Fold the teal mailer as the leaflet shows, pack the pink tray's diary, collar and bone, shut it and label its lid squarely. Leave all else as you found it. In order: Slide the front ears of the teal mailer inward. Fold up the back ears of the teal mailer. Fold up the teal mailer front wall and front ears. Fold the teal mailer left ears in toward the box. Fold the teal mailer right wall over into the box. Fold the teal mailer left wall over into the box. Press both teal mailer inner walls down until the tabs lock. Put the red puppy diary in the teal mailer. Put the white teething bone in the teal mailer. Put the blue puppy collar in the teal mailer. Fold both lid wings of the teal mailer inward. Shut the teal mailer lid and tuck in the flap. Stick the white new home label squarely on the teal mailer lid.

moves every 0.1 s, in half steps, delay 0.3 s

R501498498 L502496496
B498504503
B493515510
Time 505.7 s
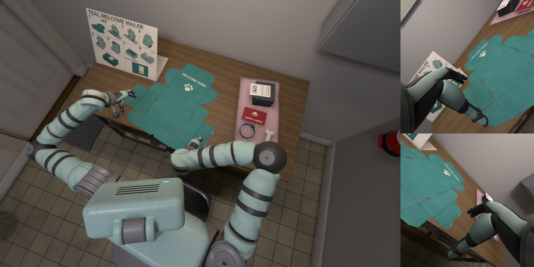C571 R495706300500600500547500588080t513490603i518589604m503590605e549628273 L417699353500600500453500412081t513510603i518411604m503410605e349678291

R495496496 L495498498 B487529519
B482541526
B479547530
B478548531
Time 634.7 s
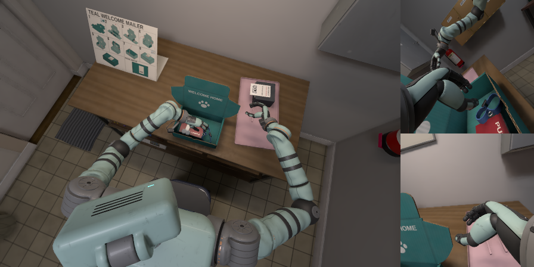C571 R561698346430557543553501585032t512517604i518562605m504562606e596681235 L505723328534593489408536516024t513479604i518442605m504442605e410706298

L524556486e522506490
L518552488e509494504
L510542493e505492509
L503530497e505498502
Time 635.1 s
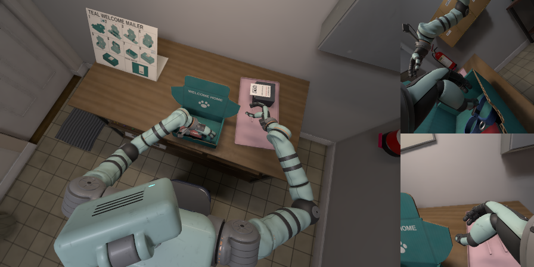C571 R561698346430557543553501585032t512517604i518562605m504562606e596681235 L515736323532594491409533526024t513479604i518442605m504442605e420709295

L501514498
L498502499
Lt500498500i500502500m500502500
Lt500496500i500505500m500505500
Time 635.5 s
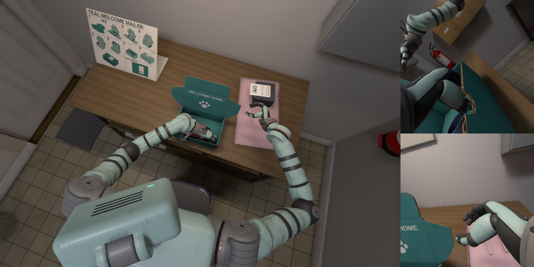C571 R561698346430557543553501585032t512517604i518562605m504562606e596681235 L517745322532594492409533525024t513478604i518442605m504442605e421708296

hold
Li500505500m500505500
Lt500497500i500505500m500505500
Li500505500m500505500
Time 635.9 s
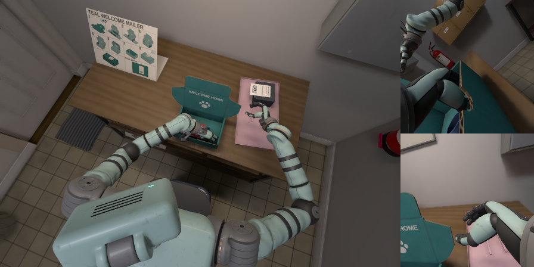C571 R561698346430557543553501585032t512517604i518562605m504562606e596681235 L517745322532595492409533525018t513476604i518445605m504445605e421708296

Lt499497500i500505500m500505500
Lt499497500i500505500m500505500
Lt500497500i500506500m500505500
Lt500497500i500506500m500505500
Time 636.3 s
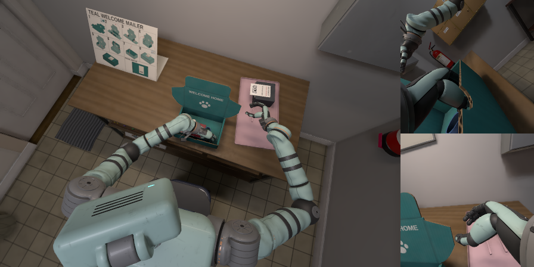C571 R561698346430557543553501585032t512517604i518562605m504562606e596681235 L517745322532594492409533525010t513473604i518450605m504450605e421708295

Lt500496500i500506499m500505500
Li500506498m500505500
Lt500495500m500505500
Lt500494500
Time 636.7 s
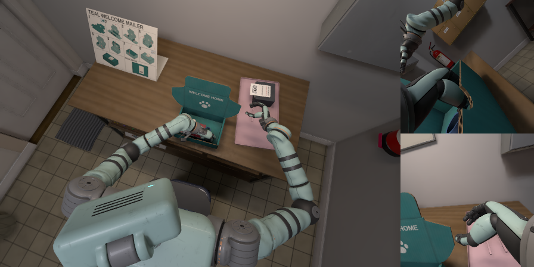C571 R561698346430557543553501585032t512517604i518562605m504562606e596681235 L517745322532594492409533525001t513470604i518456606m504456605e421708295

Lt501496499i499501500m500502499
Lt501491497i499505498m500504498
Lt501487495i499509497m500506497
Lt501486495i499510496
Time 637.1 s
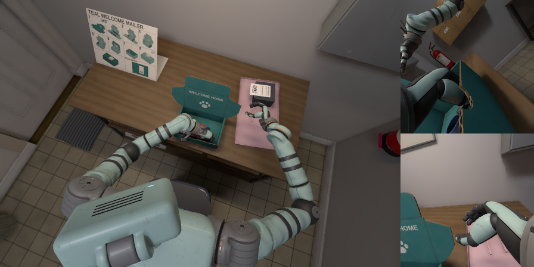C571 R561698346430557543553501585032t512517604i518562605m504562606e596681235 L517745322532594492409533525000t512470606i518458605m503460606e421708295

hold
hold
hold
hold
hold
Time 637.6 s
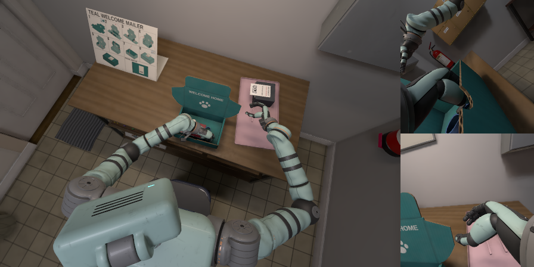C571 R561698346430557543553501585032t512517604i518562605m504562606e596681235 L517745322532594492409533525000t512468605i518458606m502462605e421708295

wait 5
L499492508
L501488518
L500490524
L500494529
L500496530
L500498529
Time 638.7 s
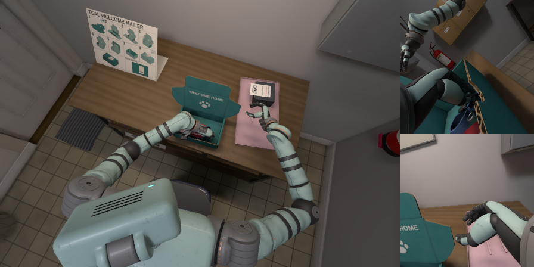C571 R561698346430557543553501585032t512517604i518562605m504562606e596681235 L518744325532594492409533525000t512468605i518458606m502462605e422707297

L501500522
L499504517
L498502510t501492497i499504498m501499499
Lt501501499i500495500m500491500
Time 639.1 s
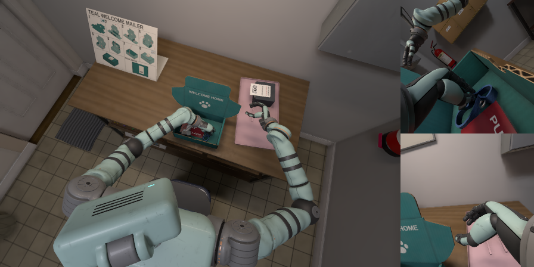C571 R561698346430557543553501585032t512517604i518562605m504562606e596681235 L518744332532594492409533525000t512468605i518458606m502462605e426704299

L498498499t500508500i500487501m501488500
Lt500509500i500488500m501486500
Lt500509500m501489500
Lt500504500i500497499m500494500
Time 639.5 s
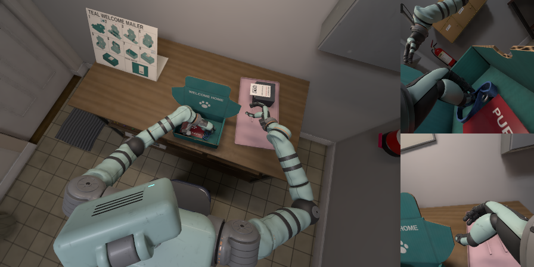C571 R561698346430557543553501585032t512517604i518562605m504562606e596681235 L518745334532594492409533525000t512467604i518456606m503459605e428703300

Lm500498500
Lt500502501
hold
hold
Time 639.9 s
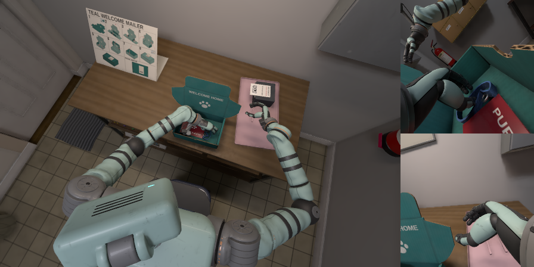C571 R561698346430557543553501585032t512517604i518562605m504562606e596681235 L518745334532594492409533525018t512475604i518445605m503445605e428703300

hold
Lt500503500
hold
L496494498
L495478498t501503501
L491458500t500501500
L480442504t500499500
L471434507t500498500
L461432509
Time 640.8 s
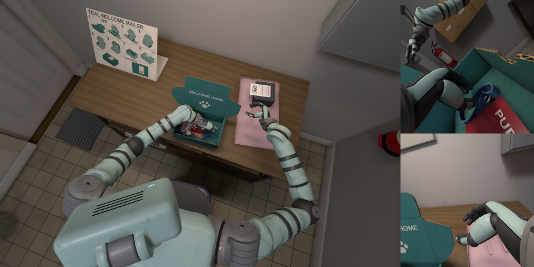C571 R561698346430557543553501585032t512517604i518562605m504562606e596681235 L518743334532595492409533525020t513478605i518445605m503445605e427703301

L454430510
L453428512
L456434511
L473458507
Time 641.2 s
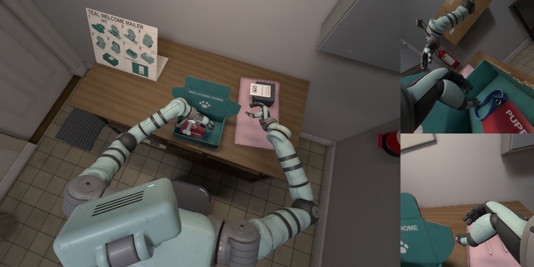C571 R561698346430557543553501585032t512517604i518562605m504562606e596681235 L511729336532595492409533525019t513476605i518445605m503445605e419700304

L490484502
hold
hold
L477492507490488498500t500506500i500494500m500495500
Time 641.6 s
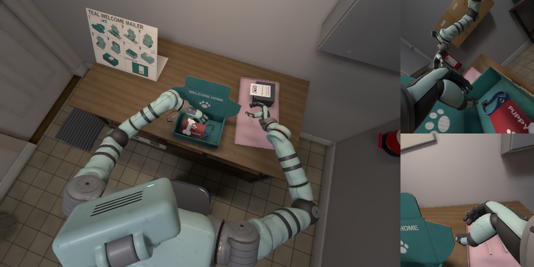C571 R561698346430557543553501585032t512517604i518562605m504562606e596681235 L504718338532594492409533525019t513476605i518445605m503445605e411696308

L453486516481476494500t500507500i500493500m500493500
L445484519480470491500
L447484520479470493500
L448484518479470493500
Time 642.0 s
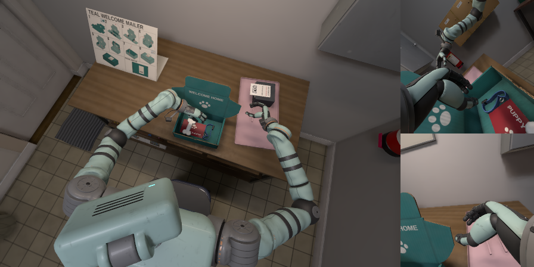C571 R561698346430557543553501585032t512517604i518562605m504562606e596681235 L502717339533594490408534521020t513477605i518444605m503444605e409696308

L448484518479470493500
L450484519479472493500
L450484519479472493500
L448484518479470493500
